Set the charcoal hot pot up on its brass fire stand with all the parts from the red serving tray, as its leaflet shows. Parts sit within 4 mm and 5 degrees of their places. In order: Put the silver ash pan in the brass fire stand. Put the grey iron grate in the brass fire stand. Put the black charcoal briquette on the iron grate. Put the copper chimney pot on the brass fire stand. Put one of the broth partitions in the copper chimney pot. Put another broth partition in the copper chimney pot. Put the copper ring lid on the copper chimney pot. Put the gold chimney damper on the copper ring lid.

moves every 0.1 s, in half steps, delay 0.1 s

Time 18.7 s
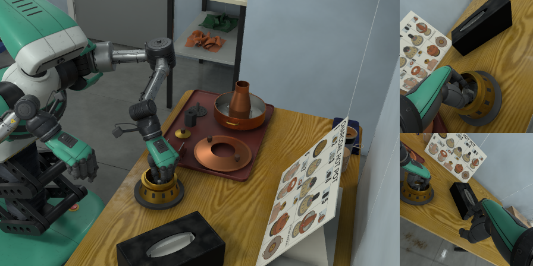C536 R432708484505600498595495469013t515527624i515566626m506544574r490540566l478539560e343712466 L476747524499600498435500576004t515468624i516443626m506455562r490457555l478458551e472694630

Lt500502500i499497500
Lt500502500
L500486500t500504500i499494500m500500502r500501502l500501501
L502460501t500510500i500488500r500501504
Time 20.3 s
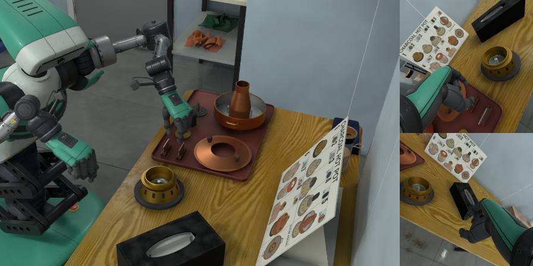C536 R432708484505600498595495469013t515527624i515566626m506544574r490540566l478539560e343712466 L486729563499600498434501575020t515478624i515428626m506457574r490459566l478461560e464694668

L527506608501500498500
L524504608
L524504608
L527506608
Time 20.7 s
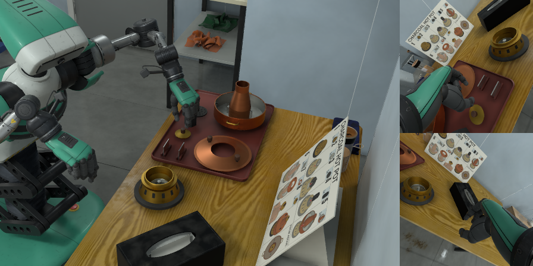C536 R432708484505600498595495469013t515527624i515566626m506544574r490540566l478539560e343712466 L492731585500600498434501575020t515478624i515428626m506457574r490459566l478461560e453700685

L527506608
L527506608500498500500
L527504608
L527504608e443522534
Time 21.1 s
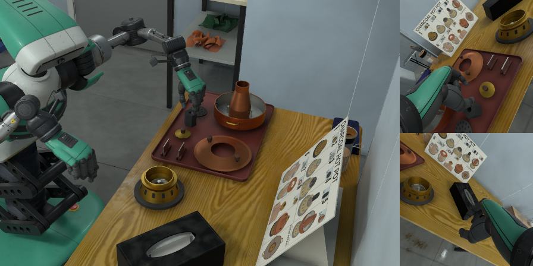C536 R432708484505600498595495469013t515527624i515566626m506544574r490540566l478539560e343712466 L497732607500600498434501575020t515478624i515428626m506457574r490459566l478461560e439705697

L527506608501500498500e448524528
L525510607e453522521
L522518589e461516517
L513532558
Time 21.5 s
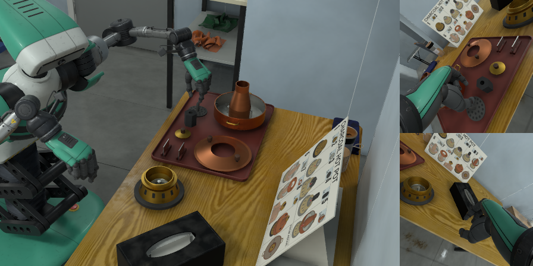C536 R433708484505600498595495469013t515527624i515566626m506544574r490540566l478539560e344712466 L503733628501600498433502575020t515478624i515428626m506457574r490459566l478461560e428709703

L506536528
L503526510
L500512503
hold
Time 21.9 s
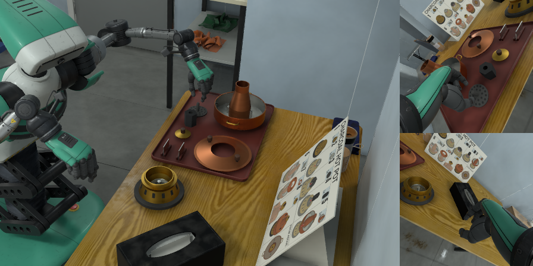C536 R432708484505600498595495469013t515527624i515566626m506544574r490540566l478539560e343712466 L505739636501600498434502575020t515478624i515428626m506457574r490459566l478461560e424710704

hold
hold
hold
hold
L501512498t500496500i500506500
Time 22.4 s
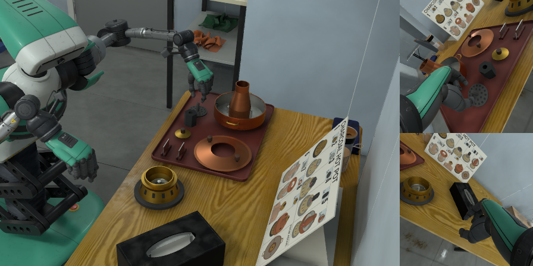C536 R432708484505600498595495469013t515527624i515566626m506544574r490540566l478539560e344712466 L505740636501600499434501575020t515478624i515428626m506457574r490459566l478461560e423711704

L505526497
L504532498t500496500i500506500
L501528498501500498500t500496500i500506500
L500524500i500506500
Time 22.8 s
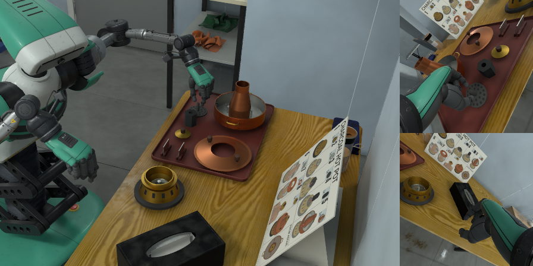C536 R432708484505600498595495469013t515527624i515566626m506544574r490540566l478539560e343712466 L506744636500600499434501575014t515474624i515434626m506457574r490459566l478461560e423710704

L500522500t499497500i500506499
L499514502t499496500i500506500
Li501505500
Lt500496500i500505500
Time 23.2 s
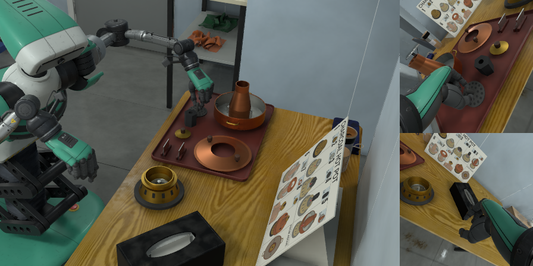C536 R432708484505600498595495469013t515527624i515566626m506544574r490540566l478539560e344712466 L506748636501600499434501575005t515470624i516442626m506457574r490459566l478461560e423710704

Lt500496500i500502500
Lt500496500
Lt501497499i501506498
Lt501493498i502510497m500500497r500500498l501500498
Lt501490497i502514495r500500497
Li502512495m500500497l501500497
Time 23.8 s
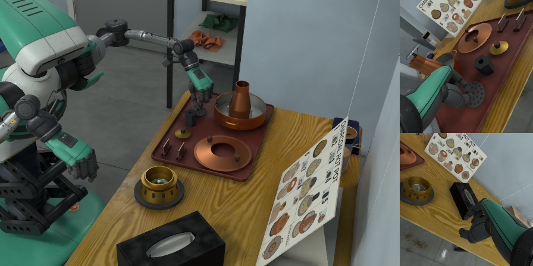C536 R432708484505600498595495469013t515527624i515566626m506544574r490540566l478539560e343712466 L506748636501600499434501575001t515467624i516445626m506457573r490459565l479461559e423710705

Lt501488496i502513495m500500497r500500497
Li502512496m500500497r500500497l501500498
Lm500500497l501500498
Lm500500497r500500497l500500498
L500482500
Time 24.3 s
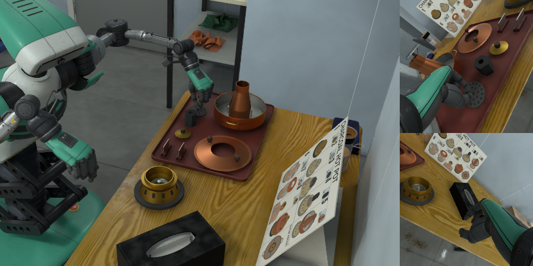C536 R432708484505600498595495469013t515527624i515566626m506544574r490540566l478539560e344712466 L505748636501600499434501575001t515467624i516445626m507457569r490460561l479461555e423710705

L500454500m500500497r500499497l500500498
L501420493
L496400482e530494491
L489408456m500499498r500499498l500499499e540492485
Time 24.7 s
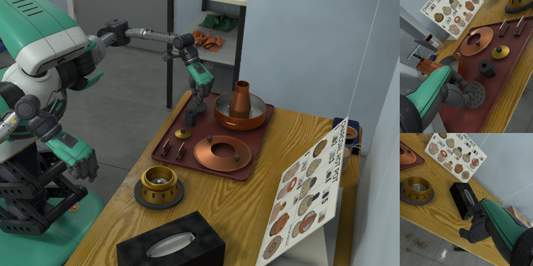C536 R433708484505600498595495469013t515527624i515566626m506544574r490540566l478539560e344712466 L506740635501600499434502575001t515467624i516445626m507457565r490459558l479461553e424710704

L479438423
L472472396
L471488385m500499499r499499499l500499499
L469494384499502502500
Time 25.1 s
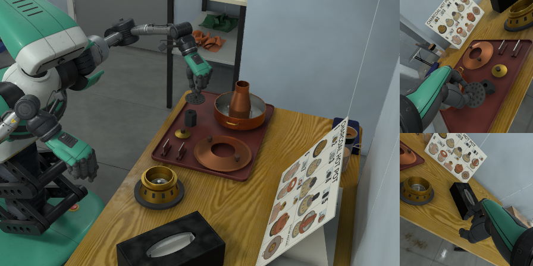C536 R432708484505600498595495469013t515527624i515566626m506544574r490540566l478539560e344712466 L503728625501600499433502575001t515467624i516445626m507456564r490458556l478460552e433707700

L471496385
L471496385
L471496385
L468496386e567468438
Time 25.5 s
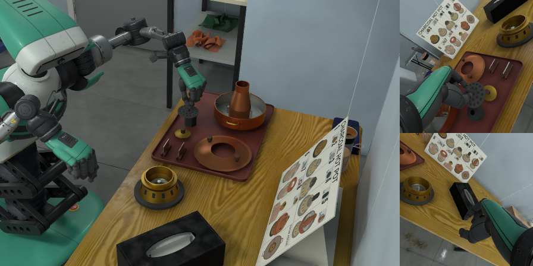C536 R432708484505600498595495469013t515527624i515566626m506544574r490540566l478539560e344712466 L496727599501600499434501575002t515467624i516445626m507455563r490457556l478459551e446702692

L470496387e563464427
L470494387e560464417
L470496387e557470408
L472496386e550472407
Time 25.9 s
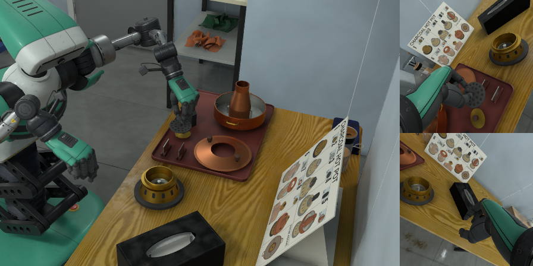C536 R432708484505600498595495469013t515527624i515566626m506544574r490540566l478539560e344712466 L491726579501600499434501575002t515467624i516445626m507455563r490457556l478459551e459696678

L472496386e544472399
L471496385e536474396
L470496387e528476390
L471494385500500497500e520478388
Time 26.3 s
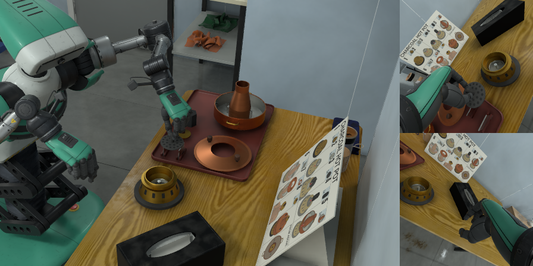C536 R432708484505600498595495469013t515527624i515566626m506544574r490540566l478539560e344712466 L484726553500600499434501575002t515467624i516445626m507455563r490457556l478459551e468690657

L472496386e511480386
L475498399e504488398
L479508423e499496423
L487512452e499502453
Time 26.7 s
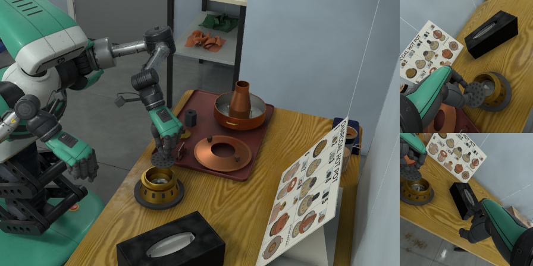C536 R432708484505600498595495469013t515527624i515566626m506544574r490540566l478539560e343711466 L478726531501600499434501575002t515467624i516445626m507455563r490457556l478459551e470686635

L496512479e499500479
L501506496
hold
hold
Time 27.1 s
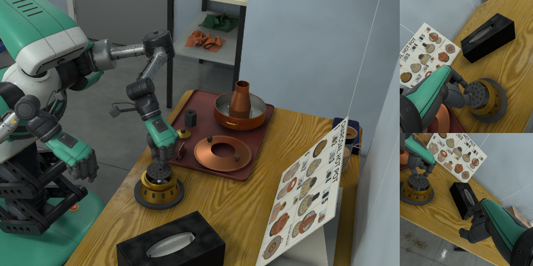C536 R432708484505600498595495469013t515527624i515566626m506544574r490540566l478539560e344712466 L477729524501600499434501575002t515467624i516445626m507455563r490457556l478459551e470687629

hold
hold
hold
L497506500497500498500
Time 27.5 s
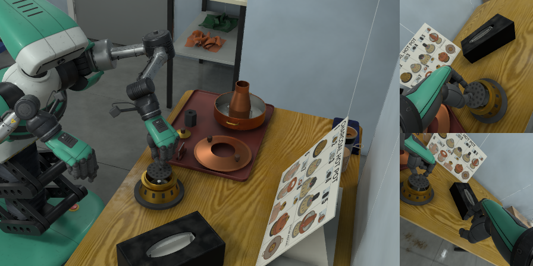C536 R432708484505600498595495469013t515527624i515566626m506544574r490540566l478539560e344712466 L477728524501600499434502575002t515467624i516445626m507455563r490457556l478459551e470686629

L496514502494500495500
L495524503494500495500
L496526502t502488497
L497526500498500499500
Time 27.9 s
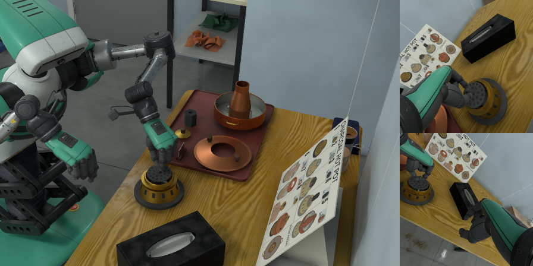C536 R432708484505600498595495469013t515527624i515566626m506544574r490540566l478539560e344712466 L476732524504600495434506575002t515467624i516445626m507455563r490457556l478459551e471688630

L500524500
L499520502
L499514502
hold
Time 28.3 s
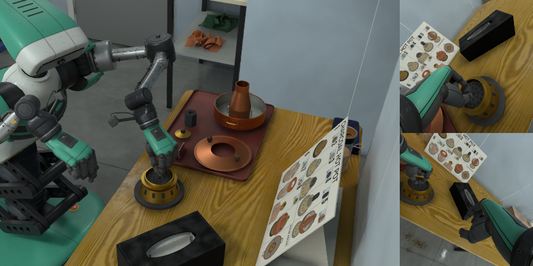C536 R433708484505600498595495469013t515527624i515566626m506544574r490540566l478539560e344712466 L476737524504600495434507575002t515467624i516445626m507455563r490457556l478459551e471690631

L500502500
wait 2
Lt502491498i502509497
Lt501497499i501503499
Lt500501500i500499500
Lt500501500i499499500
Lt500502500i499498500
Lt500502500i499498500
Lt500505500i499493500m500500502r500501501l500501501
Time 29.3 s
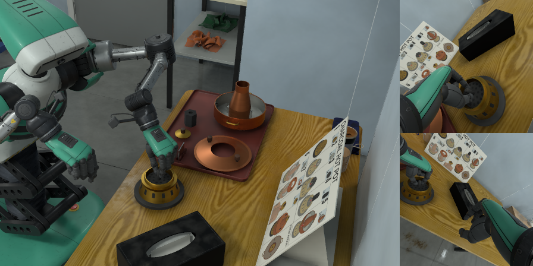C536 R432708484505600498595495469013t515527624i515566626m506544574r490540566l478539560e344712466 L476737524504600495434507575005t515469625i516444626m507455563r490457556l478459551e471691631

Lt500505500i499491500m500499504r501503503l500501504
L499494502t500499500i500497500m500501505r500502506l500501503
L500470503t500502500i500495500m500502507l501501506
L503444510t500508500i500491499r500500503l501501504
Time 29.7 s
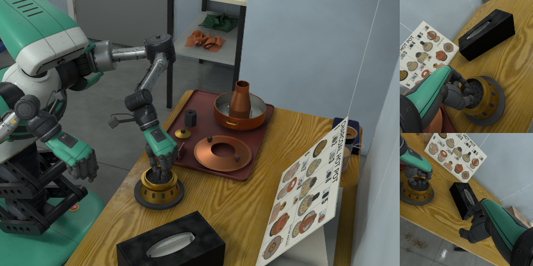C536 R432708484505600498595495469013t515527624i515566626m506544574r490540566l478539560e344712466 L476737524504600495434507575013t515474625i515437626m507454566r490460558l478460553e471691631

L509444540t500514500i499486499m500501505r500500502l501501504e495476539
L515464578t500517500i499483500r500500502
L522484604502500501500t500513500i500486500r500500502
L525498611t500507500r500500502
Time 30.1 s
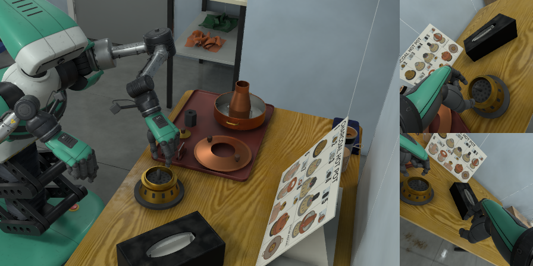C536 R432708484505600498595495469013t515527624i515566626m506544574r490540566l478539560e343711466 L478728532505600495434507575030t515485625i515423625m507457573r490460563l479461559e471687638

L527504611r500500502e480516606
L525506611503498502500r500500502
L525504611m500500501
L525502611
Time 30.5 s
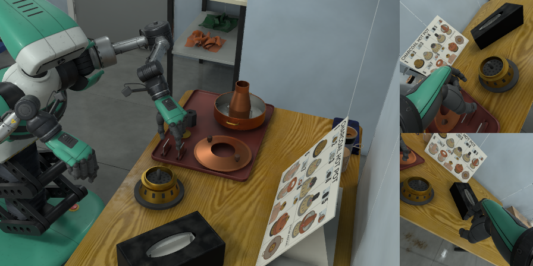C536 R433708484505600498595495469013t515527624i515566626m506544574r490540566l478539560e344712466 L483728554504600496433506574041t515492625i515414625m507457574r490460565l479461559e467691660

L526504612
L526504612503500502500
L526504612
L526504609
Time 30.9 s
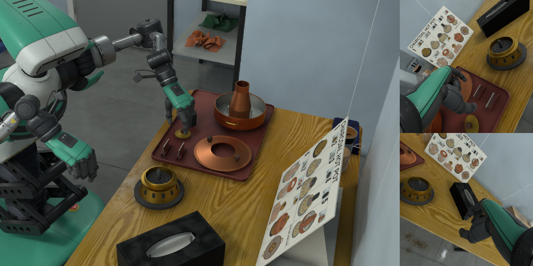C536 R432708484505600498595495469013t515527624i515566626m506544574r490540566l478539560e344712466 L489729576504600496433505574041t515492625i515414625m507457574r490460566l479461559e457698680

L526504609
L526502609502498501500
L526506612
L525510607
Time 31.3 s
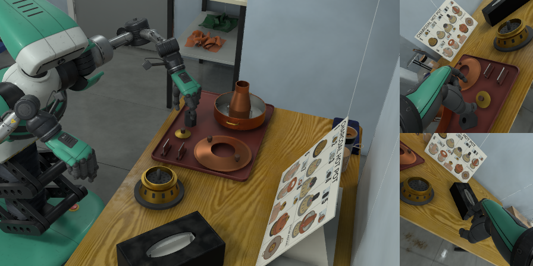C536 R432708484505600498595495469013t515527624i515566626m506544574r490540566l478539560e344712466 L494730598503600497433504574041t515492625i515414625m507457574r490460566l479461559e444703694

L520522582502500501500
L512534550
L504534521
L501520506
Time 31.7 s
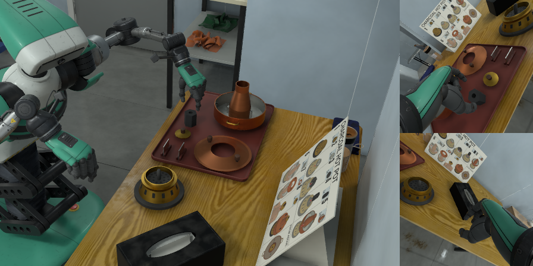C536 R432708484505600498595495469013t515527624i515566626m506544574r490540566l478539560e344712466 L498734615502600498433503574041t515492625i515414625m507457574r490460566l479461559e432707701

hold
L500502500
hold
hold
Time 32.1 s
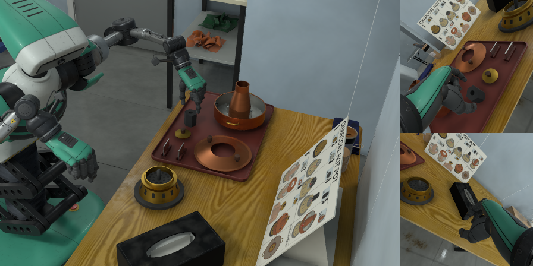C536 R432708484505600498595495469013t515527624i515566626m506544574r490540566l478539560e344712466 L498737616502600498433503574041t515492625i515414625m507457574r490460566l479461559e431707701

hold
L503512500502500501500t500497500i500505500
L506526499502502501500
L504534501t500497500i500505500e503506500
L500530500t500497500i500505500e499508502
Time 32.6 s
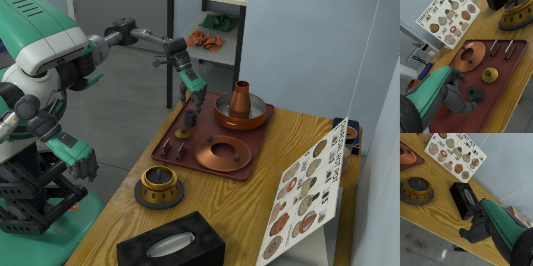C536 R432708484505600498595495469013t515527624i515566626m506544574r490540566l478539560e344712466 L499739616501600499433502574038t515490625i515418625m507457574r490460566l479461559e432707701

L500526500t500497500i500505500e498506503
L500522500t500497500i500505500e498500503
L499516502t501497500i500505500e499500502
Lt501496500i500505500e500500500
